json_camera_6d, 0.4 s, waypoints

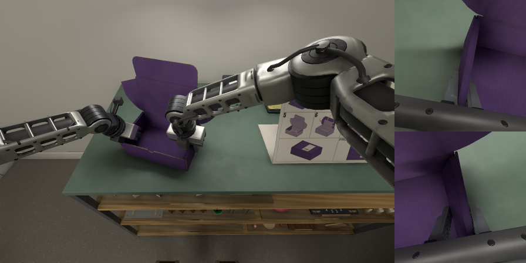R -22 58 582, 11 53 84, 95 18 -25, 32. L -238 11 629, 15 21 97, 95 23 -20, 9. Base. Head 0 49. Camera 505, 0 -66 -75
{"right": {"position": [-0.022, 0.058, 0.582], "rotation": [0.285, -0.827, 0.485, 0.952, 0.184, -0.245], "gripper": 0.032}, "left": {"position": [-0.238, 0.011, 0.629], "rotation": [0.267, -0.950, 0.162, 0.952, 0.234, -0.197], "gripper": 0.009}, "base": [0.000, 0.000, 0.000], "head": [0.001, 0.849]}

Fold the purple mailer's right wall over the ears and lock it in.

{"right": {"position": [0.003, 0.056, 0.584], "rotation": [0.242, -0.934, 0.263, 0.952, 0.177, -0.249], "gripper": 0.028}, "left": {"position": [-0.236, 0.019, 0.638], "rotation": [0.260, -0.954, 0.152, 0.953, 0.228, -0.198], "gripper": 0.000}, "base": [0.001, 0.000, 0.000], "head": [0.003, 0.848]}
